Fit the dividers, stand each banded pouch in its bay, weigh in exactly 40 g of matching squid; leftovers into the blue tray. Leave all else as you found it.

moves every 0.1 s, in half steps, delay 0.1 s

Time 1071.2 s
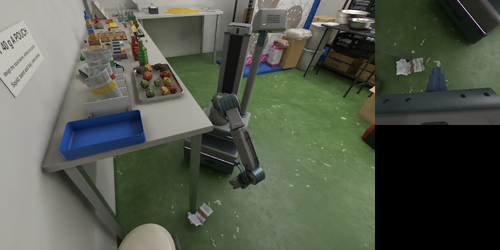C541 R567729381474590536582500558000e553620421

hold
hold
hold
hold
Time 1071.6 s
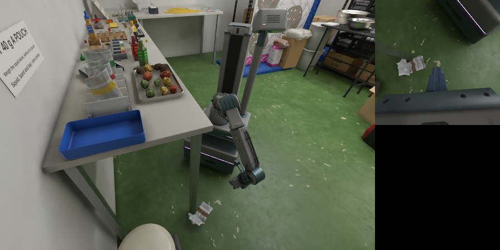C541 R567729381474590536582500558000e553620421

hold
hold
hold
hold
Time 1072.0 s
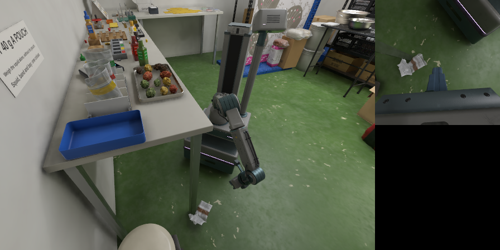C541 R567729381474590536582500558000e553620421

hold
hold
hold
hold
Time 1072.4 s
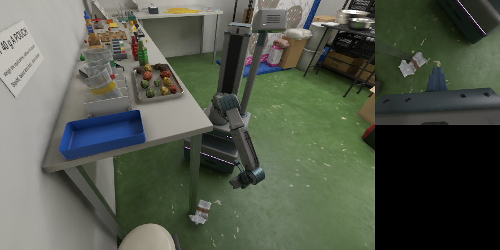C541 R567729381474590536582500558000e553620421

hold
hold
hold
hold
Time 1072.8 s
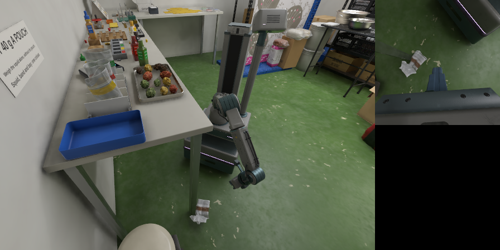C541 R567729381474590536582500558000e553620421

hold
hold
hold
hold
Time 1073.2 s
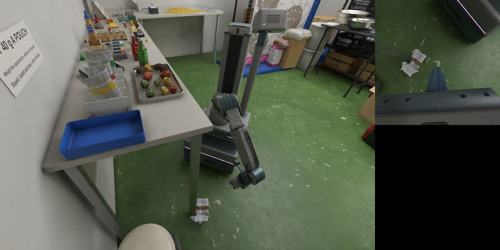C541 R567729381474590536582500558000e553620421

hold
hold
hold
hold
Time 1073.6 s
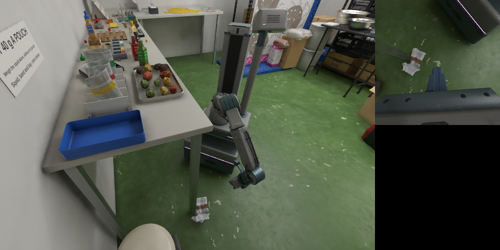C541 R567729381474590536582500558000e553620421

hold
hold
hold
hold
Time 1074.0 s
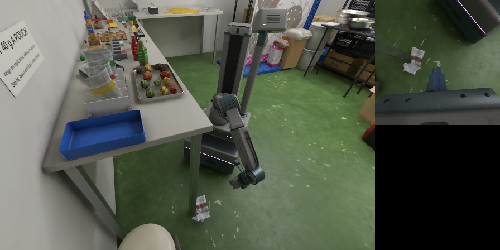C541 R567729381474590536582500558000e553620421

hold
hold
hold
hold
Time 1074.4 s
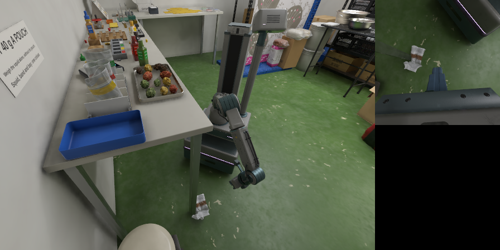C541 R567729381474590536582500558000e553620421

hold
hold
hold
hold
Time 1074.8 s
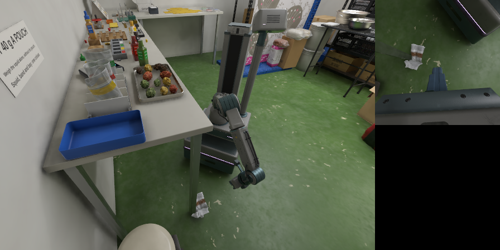C541 R567729381474590536582500558000e553620421

hold
hold
hold
hold
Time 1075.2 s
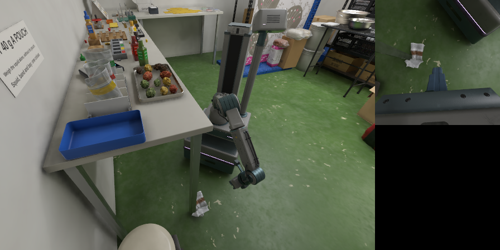C541 R567729381474590536582500558000e553620421

hold
hold
hold
hold
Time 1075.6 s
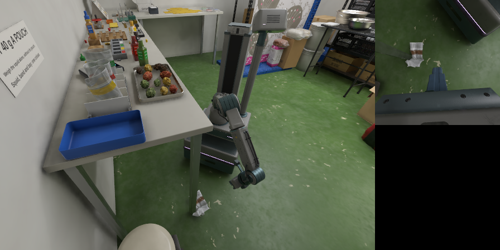C541 R567729381474590536582500558000e553620421

hold
hold
hold
hold
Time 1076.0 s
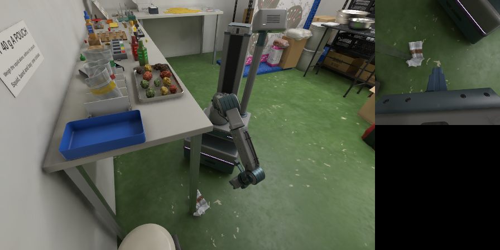C541 R567729381474590536582500558000e553620421

hold
hold
hold
hold
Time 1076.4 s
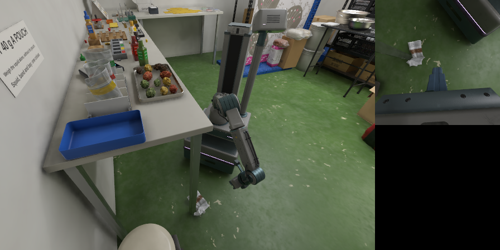C541 R567729381474590536582500558000e553620421

hold
hold
hold
hold
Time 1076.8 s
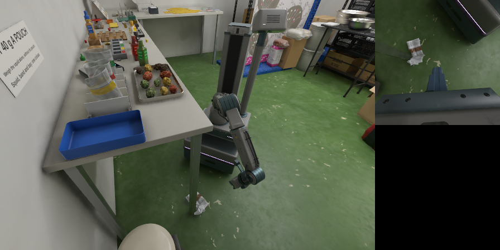C541 R567729381474590536582500558000e553620421

hold
hold
hold
hold
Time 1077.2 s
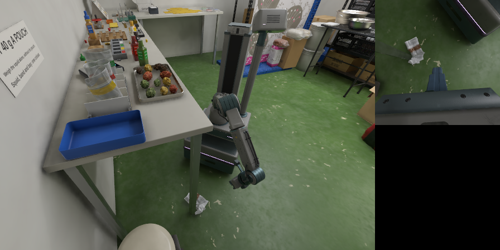C541 R567729381474590536582500558000e553620421

hold
hold
hold
hold
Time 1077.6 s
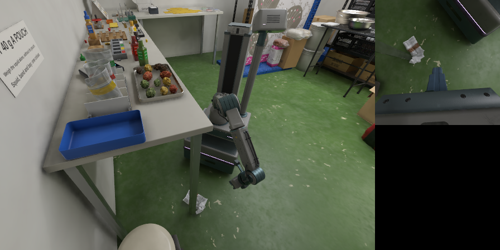C541 R567729381474590536582500558000e553620421

hold
hold
hold
hold
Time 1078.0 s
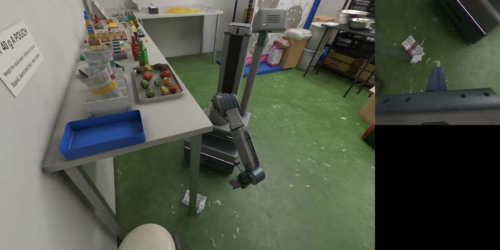C541 R567729381474590536582500558000e553620421

hold
hold
hold
hold
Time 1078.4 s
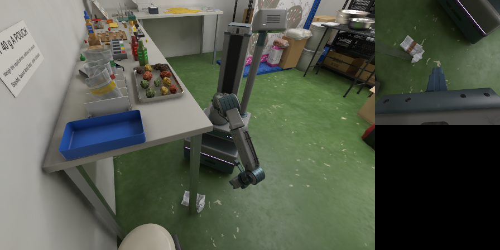C541 R567729381474590536582500558000e553620421

hold
hold
hold
hold
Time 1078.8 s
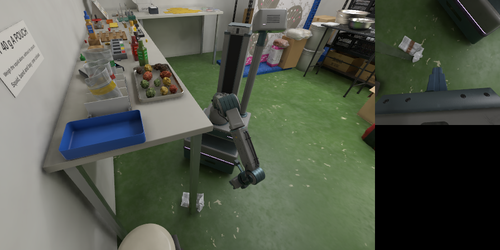C541 R567729381474590536582500558000e553620421

hold
hold
hold
hold
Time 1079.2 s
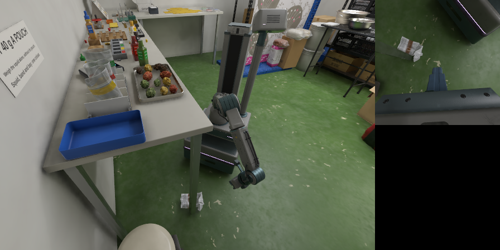C541 R567729381474590536582500558000e553620421

hold
hold
hold
hold
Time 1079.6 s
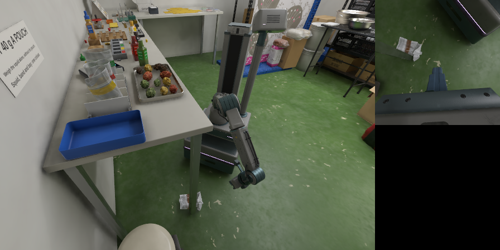C541 R567729381474590536582500558000e553620421

hold
hold
hold
hold
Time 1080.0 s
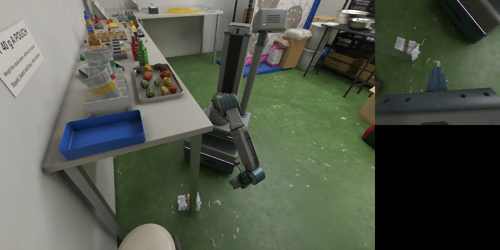C541 R567729381474590536582500558000e553620421

hold
hold
hold
hold
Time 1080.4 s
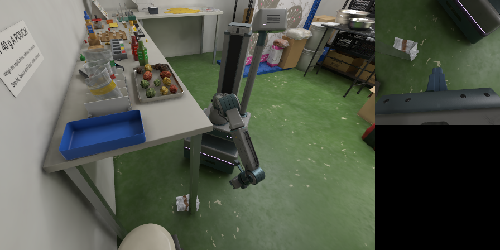C541 R567729381474590536582500558000e553620421

hold
hold
hold
hold
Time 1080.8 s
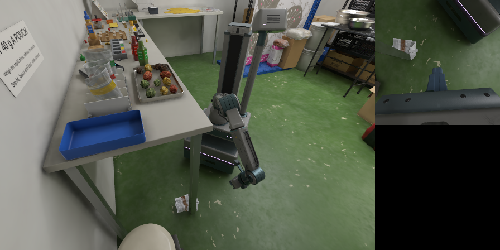C541 R567729381474590536582500558000e553620421

hold
hold
hold
hold
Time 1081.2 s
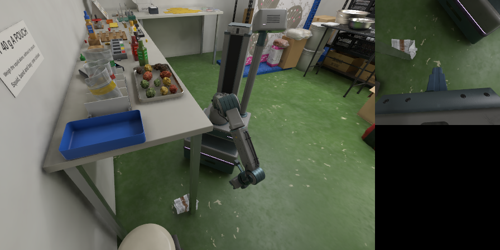C541 R567729381474590536582500558000e553620421

hold
hold
hold
hold
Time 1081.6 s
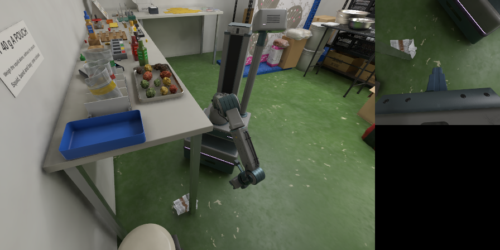C541 R567729381474590536582500558000e553620421

hold
hold
hold
hold
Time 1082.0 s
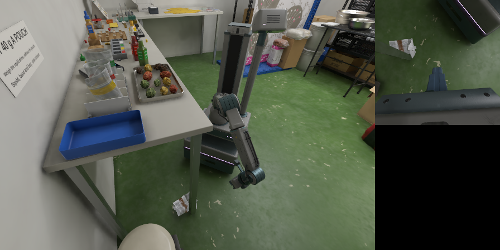C541 R567729381474590536582500558000e553620421

hold
hold
hold
hold
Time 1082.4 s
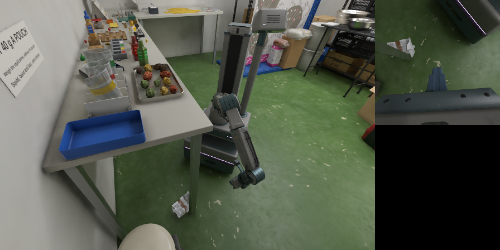C541 R567729381474590536582500558000e553620421

hold
hold
hold
hold
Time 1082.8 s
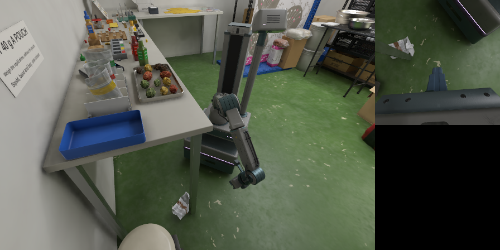C541 R567729381474590536582500558000e553620421

hold
hold
hold
hold
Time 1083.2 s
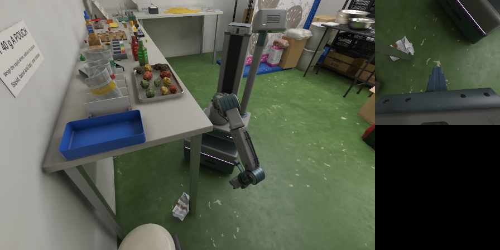C541 R567729381474590536582500558000e553620421

hold
hold
hold
hold
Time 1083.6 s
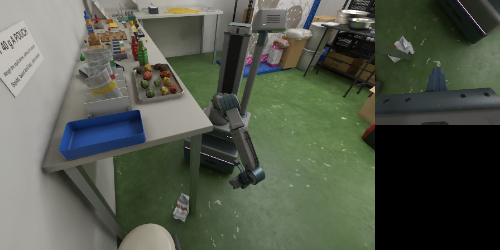C541 R567729381474590536582500558000e553620421

hold
hold
hold
hold
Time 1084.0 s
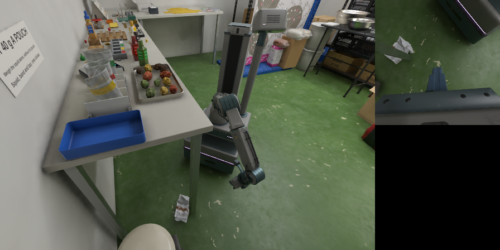C541 R567729381474590536582500558000e553620421

hold
hold
hold
hold
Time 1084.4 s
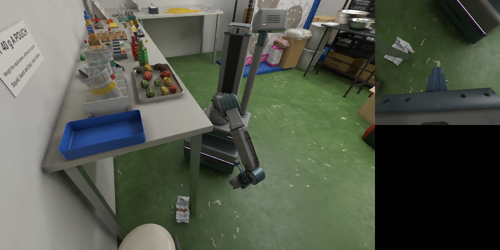C541 R567729381474590536582500558000e553620421

hold
hold
hold
hold
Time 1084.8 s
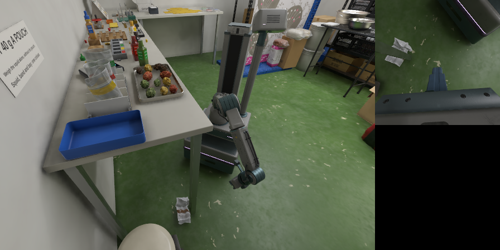C541 R567729381474590536582500558000e553620421

hold
hold
hold
hold
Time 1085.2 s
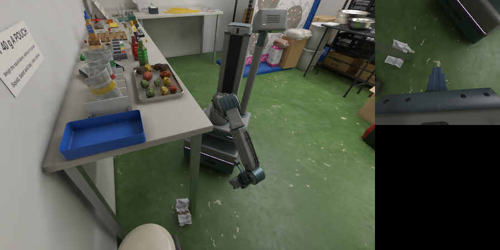C541 R567729381474590536582500558000e553620421

hold
R498518502502484504500
R498534502503468510500
R500544502505460512500
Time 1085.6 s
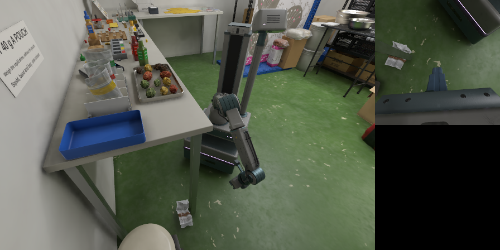C541 R567730381472589535580501561000e554620421

R498542500505460514500
R496542502505460512500
R500542502505460512500
R498542500503460512500
